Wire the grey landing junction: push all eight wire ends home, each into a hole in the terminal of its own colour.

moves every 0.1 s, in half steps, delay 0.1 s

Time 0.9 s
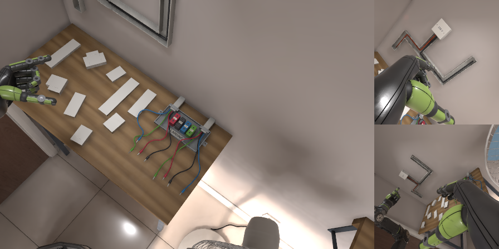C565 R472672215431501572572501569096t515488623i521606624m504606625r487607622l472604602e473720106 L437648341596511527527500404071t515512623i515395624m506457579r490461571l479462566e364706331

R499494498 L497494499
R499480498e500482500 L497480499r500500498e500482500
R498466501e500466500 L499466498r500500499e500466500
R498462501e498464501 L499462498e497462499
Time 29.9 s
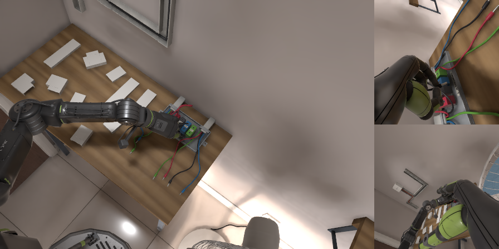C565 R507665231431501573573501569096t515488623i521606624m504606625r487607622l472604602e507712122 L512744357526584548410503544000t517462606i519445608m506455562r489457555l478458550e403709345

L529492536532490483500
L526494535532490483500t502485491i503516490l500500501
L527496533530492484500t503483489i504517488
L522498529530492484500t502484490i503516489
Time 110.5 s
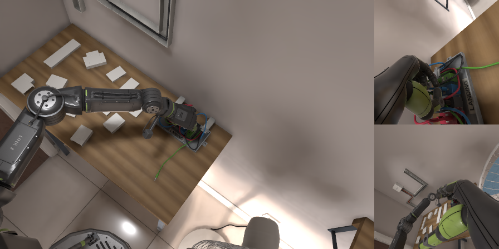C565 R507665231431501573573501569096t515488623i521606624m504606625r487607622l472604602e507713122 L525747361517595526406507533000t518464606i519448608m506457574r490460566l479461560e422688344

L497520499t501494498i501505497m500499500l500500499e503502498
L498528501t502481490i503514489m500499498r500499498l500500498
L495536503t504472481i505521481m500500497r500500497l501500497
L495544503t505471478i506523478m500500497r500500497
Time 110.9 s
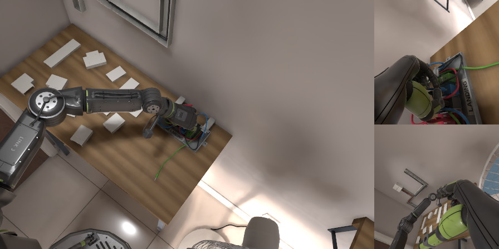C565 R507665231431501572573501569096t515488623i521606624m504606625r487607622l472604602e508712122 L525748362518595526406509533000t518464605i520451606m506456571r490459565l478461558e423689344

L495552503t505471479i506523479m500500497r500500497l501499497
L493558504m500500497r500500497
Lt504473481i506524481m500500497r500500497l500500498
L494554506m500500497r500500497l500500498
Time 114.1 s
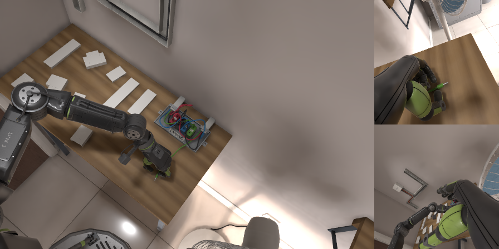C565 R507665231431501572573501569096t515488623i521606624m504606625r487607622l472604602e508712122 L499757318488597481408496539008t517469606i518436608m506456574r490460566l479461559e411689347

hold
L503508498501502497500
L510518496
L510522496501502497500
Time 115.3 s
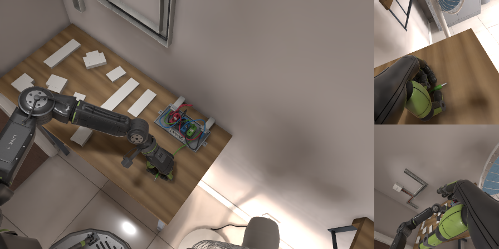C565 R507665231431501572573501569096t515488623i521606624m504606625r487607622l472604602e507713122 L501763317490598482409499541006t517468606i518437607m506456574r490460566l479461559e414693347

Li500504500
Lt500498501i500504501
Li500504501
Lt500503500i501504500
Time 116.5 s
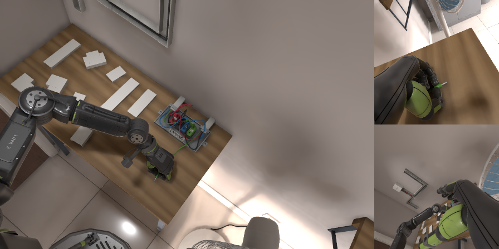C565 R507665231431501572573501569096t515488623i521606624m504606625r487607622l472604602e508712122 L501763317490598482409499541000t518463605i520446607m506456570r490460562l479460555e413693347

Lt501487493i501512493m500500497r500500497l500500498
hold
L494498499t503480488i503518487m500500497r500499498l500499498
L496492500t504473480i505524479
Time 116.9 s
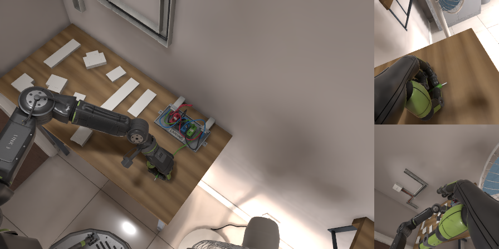C565 R507665231431501572573501569096t515488623i521606624m504606625r487607622l472604602e508712122 L501763317490598482409499541000t518463605i520446607m506456566r490460559l479460553e413693347

L499480503503500498500t504474481i505524480m500499498
L505470509512500493500t503478485i505521484m500499498r500499498l500499499
L510464517521498489500t503482489i504518488m500499497l500499498
L516460523529496487500t502486492i503515491r499499498e500452500
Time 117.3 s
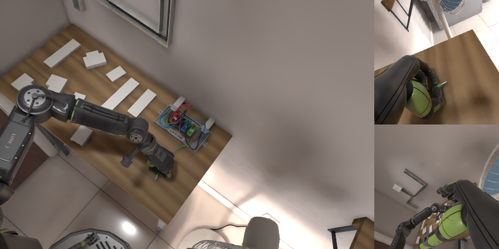C565 R507665231431501572573501569096t515488623i521606624m504606625r487607622l472604602e507713122 L502760318492599486409499541000t518462606i519446608m506455564r490459557l478458551e413691347

L520460528533496485500r499499499
L522464531533496482500t502484490i504516489r499498500
L524470535533496482500t501485491i503515490m500500501l500500501
L527474540534496484500
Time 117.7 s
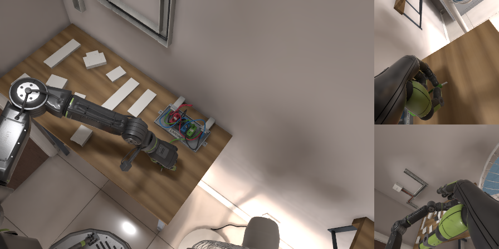C565 R507665231431501572572501569096t515488623i521606624m504606625r487607622l472604602e507713122 L507752325504599510408500538000t518462606i519446608m506455561r490458555l478458550e412681347

L528478542533496485500t502485491
L529478543534496484500
L530478545534496484500
L531480547534496484500t502484490i503516489
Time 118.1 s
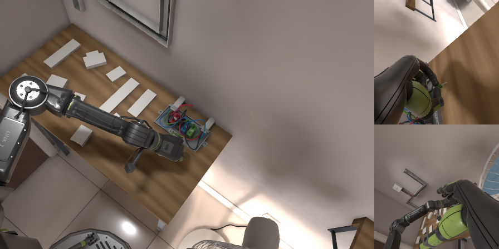C565 R507665231431501573573501569096t515488623i521606624m504606625r487607622l472604602e507712122 L514747335515593535407502536000t518463607i519446609m506455562r490457556l478458551e414678346

L531484547536496485500t502485491i503515490
L530486545536496485500
L529490543536498485500t502484490i503516489
L529494543536498485500t502485491i503515490
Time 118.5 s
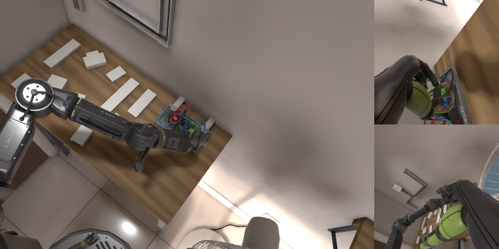C565 R507665231431501573573501569096t515488623i521606624m504606625r487607622l472604602e507713122 L521743346523578557406503534000t518463607i519446609m506455562r490457556l478458551e417682346

L524496539534496484500t502484490i504516489e517530497
L521496534534496484500i503516489
L517502527536496485500t502481487i504519486
L511510521536496485500t502484491i504515490
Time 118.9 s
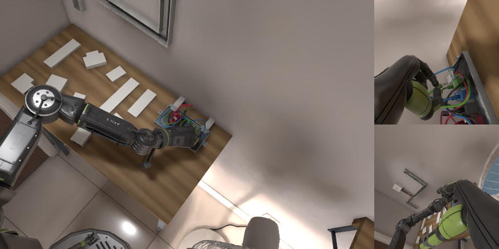C565 R507665231431501572572501569096t515488623i521606624m504606625r487607622l472604602e508713122 L528742355530558576406505533000t518463606i519446608m506455562r490457556l478458551e421688345

L506516513532498487500t502482489i504517488
L503516505524498490500
L501510502513498494500t502485491i503515490
L498502501505500497500
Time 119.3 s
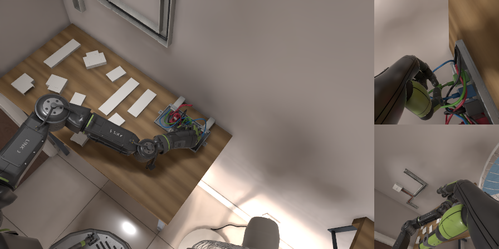C565 R507665231431501573573501569096t515488623i521606624m504606625r487607622l472604602e508713122 L530744359532537587406506532000t518462607i519446609m506455562r490457556l478458551e423698343

hold
hold
hold
hold
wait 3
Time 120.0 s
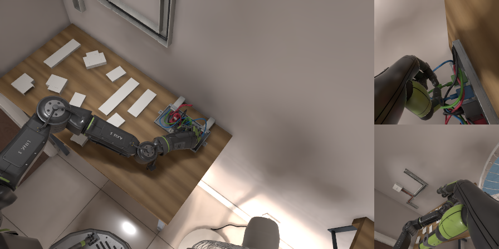C565 R507665231431501573573501569096t515488623i521606624m504606625r487607622l472604602e508713122 L530744359533534588406507532000t518462607i519446609m506455562r490457556l478458551e423699343

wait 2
L496502500
L496508500
L496512500
L497512499
L497510499
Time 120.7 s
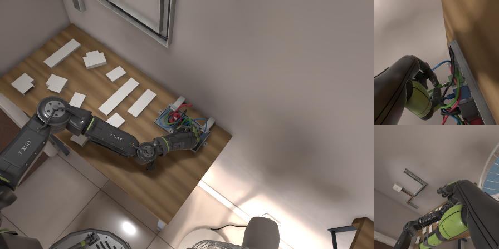C565 R507665231431501573573501569096t515488623i521606624m504606625r487607622l472604602e508713122 L530746359533534588406507532000t518462607i519446609m506455562r490457556l478458551e423700343

L497508499
L497508499
L497510499t502482489i503518488
L496512498t503479486i504520485
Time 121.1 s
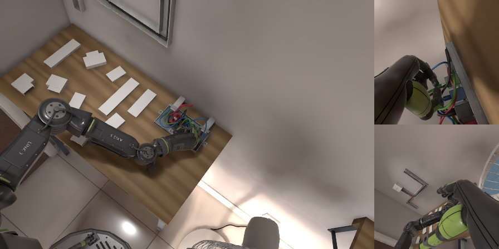C565 R507665231431501573573501569096t515488623i521606624m504606625r487607622l472604602e508713122 L530748359533534588406507532000t517462606i519446609m506455562r490457556l478458551e423701343

L495512496t504477484i505522482
L494514494t505475481i506524479
L496516493t506472478i507526476
L496516493t506471476i507527475
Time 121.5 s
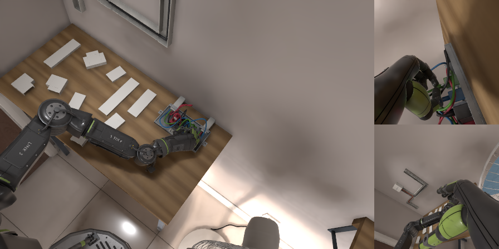C565 R507665231431501572573501569096t515488623i521606624m504606625r487607622l472604602e508713122 L530749358533534588406507532000t516462606i519446609m506455562r490457556l478458551e423702343

L495518491
L496520493
L496522493
hold
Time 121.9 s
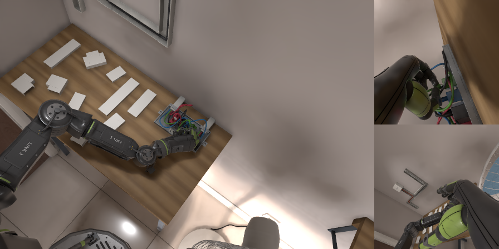C565 R507665231431501572572501569096t515488623i521606624m504606625r487607622l472604602e508713122 L529749358533533588406507532000t515461606i519445609m506455562r490457556l478458551e423703342

hold
L497518495
hold
Lt508473478
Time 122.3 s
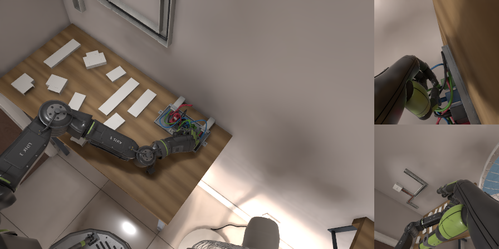C565 R507665231431501572573501569096t515488623i521606624m504606625r487607622l472604602e508713122 L529750358533533588406508532000t514460606i518445609m506455562r490457556l478458551e423703342

L497514495t507479485i506522482m500501503r500501502l500501501
L496510498t505494496i502507493m500502507r500501504l501502504
L497506499t504506500i500495498m500501507r501503507l501502506
L497502499t503508501i499493499r500502507l501501504
L497496499493500504500t503508501i499493500m500500502r500501505e501484502
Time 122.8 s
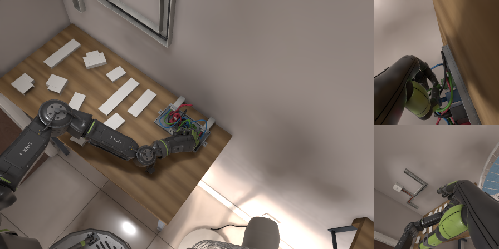C565 R507665231431501573573501569096t515488623i521606624m504606625r487607622l472604602e508713122 L530750358533534588406507532000t516462606i519443608m506457568r490459560l478460554e423703342

L497490502487500506500t502506501i499496501m500500502l500500502e500474504
L498486504478502506500i500499500m500500502r500500502
L499484503470502509500t500501500i500501500m500500502
L499480503469502510500t499499500m500500502l500500501
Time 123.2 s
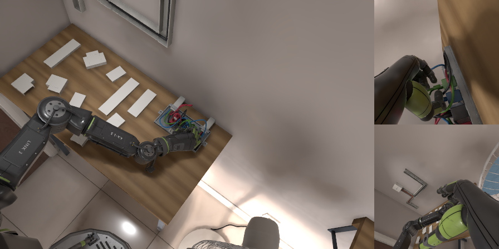C565 R507665231431501573573501569096t515488623i521606624m504606625r487607622l472604602e507713122 L529750358532544584406506532008t518470607i518437608m506457571r490460565l478460557e423699343

L499486503470504512500t499498500m500500502
L499488503467504511500m500500502
L501490502467502511500
L500492500467502511500l501501501
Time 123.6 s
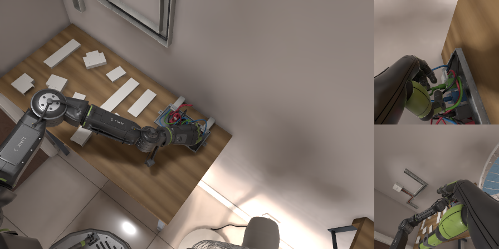C565 R507665231431501572573501569096t515488623i521606624m504606625r487607622l472604602e507713122 L530747358529565570406506533006t518468607i518438608m506457573r490460566l478460558e423690344

L500494500467504511500t500496500i501505500e518446491
L498496501470502512500
L498496501471502511500t500496500i500505500e517468490
L498498504470502509500i500505500e508504498
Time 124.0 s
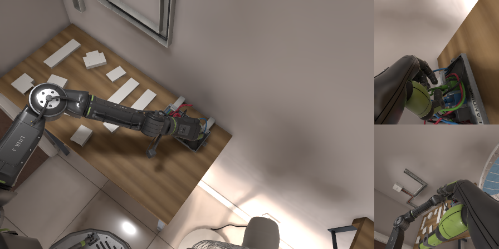C565 R507665231431501573573501569096t515488623i521606624m504606625r487607622l472604602e507713122 L530747358523582553406506533001t518466607i519441608m506457574r490460566l479461559e426679343

L499498503470502509500i500505500
L498498501470502509500t500498499i501505499
L497498499475502509500t500503499i501505499
L497502499483502506500i501505499
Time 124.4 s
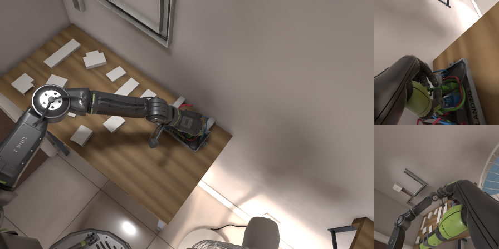C565 R507665231431501573573501569096t515488623i521606624m504606625r487607622l472604602e507713122 L530747358518593534406506532000t518464607i519447608m506457574r490460566l479461559e427682342

L497506499
L497514499t501492497i501506496r500500499
L496522500t502480490i503515488m500500497r500500497l500500498
L495530503t504472482i506522480
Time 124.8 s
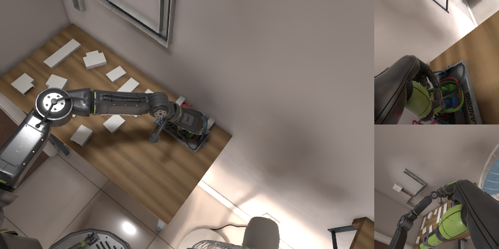C565 R507665231431501573573501569096t515488623i521606624m504606625r487607622l472604602e507713122 L530748358516595526406507533000t518465605i520451607m506457574r490460566l479461559e428685342

L495540503t504472480i506523479m500500497r500500497l501500497
L493548504m500500497r500500497
L493554504m500500497r500500497l501499498
L494548506t504473480i506524479m500500497r500500497l501499498
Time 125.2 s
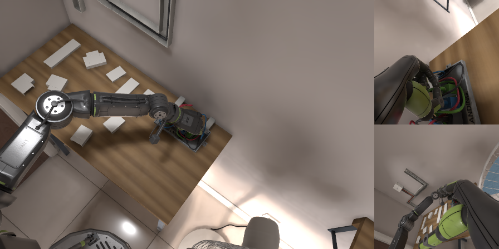C565 R506665230431501572573501569096t515488623i521606624m504606625r487607622l472604602e507713122 L530750358517595526406508532000t518463605i520450606m506456571r490460562l479461556e429688342

L491548505m500500497r500500497l500500498
Lm500500497l500500498
L490548506m500500497r500499497l500500498
Lm500500497l500499498
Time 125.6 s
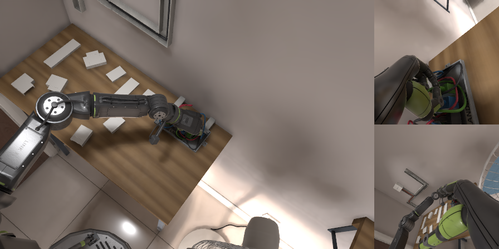C565 R506665230431501573573501569096t515488623i521606624m504606625r487607622l472604602e508712122 L530750358517595526406508532000t518462604i520450605m506456567r490460559l479460553e429688342

Lm500500497
Lt504474481i506525480m500500497r500499499l500499499
Lm500499498l500499499
hold
L491542505t504478485i505521484m500500501r500499501l500500501
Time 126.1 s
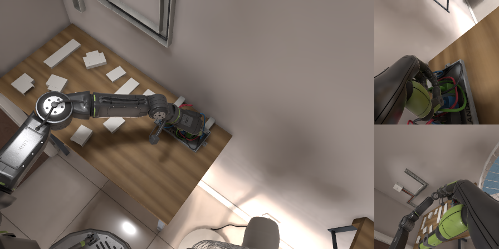C565 R506665230431501573573501569096t515488623i521606624m504606625r487607622l472604602e508712122 L530750358518595526406508532000t518462604i520449605m507455563r490459557l478459551e429688342

L493532504t501490496i501507495m500502504r500500503
L495522503t500504501i499492501m500501508r500501508l501502504
L497512502t499508503i498487503m500500506r499500505l501502507
L495494496t499509503i497487503m500500508r499500504
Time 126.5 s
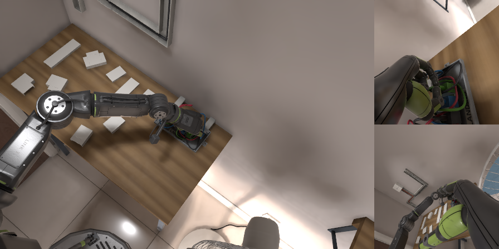C565 R507665231431501573573501569096t515488623i521606624m504606625r487607622l472604602e508712122 L530750358516595526406507532000t518462603i520446605m507457567r491459562l479460554e429688342

L494476490t499509504i497492502m499499509r500500503
L488454470t499506502i499499500m499499508r500500503l500500502e483460506
L480436444t499507501i499498500m500500502r500500502e474440507
L474428431503500498500t498515500i498487500m500500498r500501501e472428503
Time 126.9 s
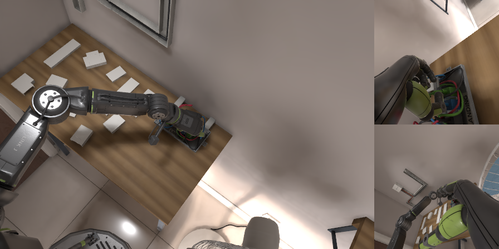C565 R507665232431501572572501569096t515488623i521606624m504606625r487607622l472604602e507713122 L528742352516595526406506533012t517473607i517435608m506456577r490459566l479461560e425679343

L474428431508500498500t498516504i498483505e475424497
L477428432515500498500t499511504e482424490
L476432435524498497500e488428484
L478438441531498497500
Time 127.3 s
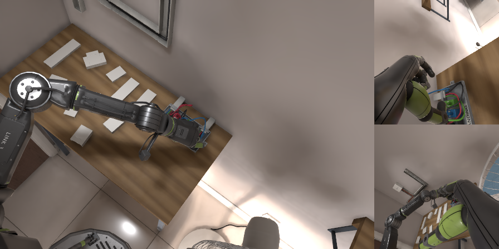C565 R507665231431501572572501569096t515488623i521606624m504606625r487607622l472604602e507713122 L523726337518591538406505533036t515488611i515418613m506456574r490460566l479461560e420662341

L481444450533498496500
L484450458535498495500
L486454462534498493500
L489466471527498495500
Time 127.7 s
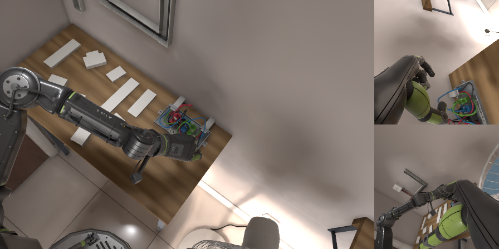C565 R507665231431501572572501569096t515488623i521606624m504606625r487607622l472604602e507713122 L520716329520579557405500533036t515489612i515418613m506456574r490460566l479461560e420655338

L491476482520500497500
L494486490511500498500
hold
hold
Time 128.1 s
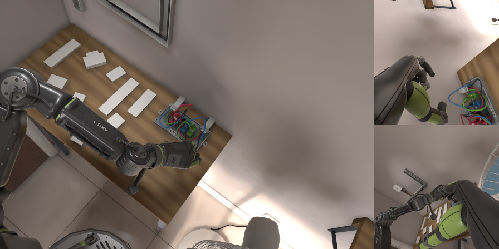C565 R507665231431501572573501569096t515488623i521606624m504606625r487607622l472604602e507712122 L519711326521571567405498532036t515489612i515418613m506456574r490460566l479461560e422651336

hold
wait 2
L496500500
hold
hold
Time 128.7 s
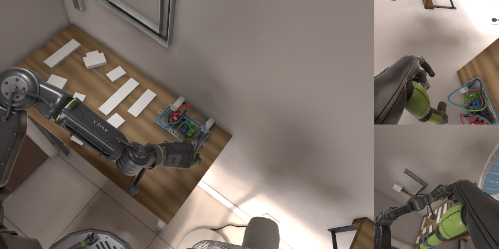C565 R507665231431501572573501569096t515488623i521606624m504606625r487607622l472604602e507712122 L519712326521571567405498532036t515489612i515418613m506456574r490460566l479461560e422651336

L496498500
hold
hold
hold
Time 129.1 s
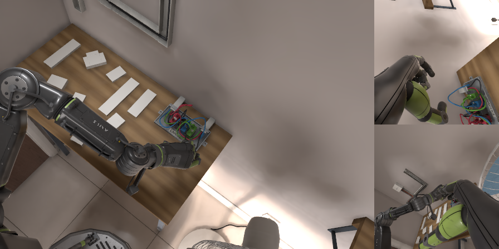C565 R507665231431501572573501569096t515488623i521606624m504606625r487607622l472604602e507713122 L519712326521571567405498532036t515489612i515418613m506456574r490460566l479461560e422651336

hold
hold
hold
hold
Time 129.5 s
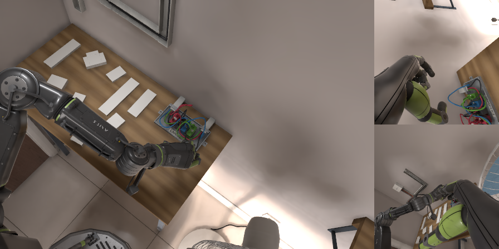C565 R507665231431501572573501569096t515488623i521606624m504606625r487607622l472604602e507713122 L519712326521571567405498532036t515489612i515418613m506456574r490460566l479461560e422651336

done
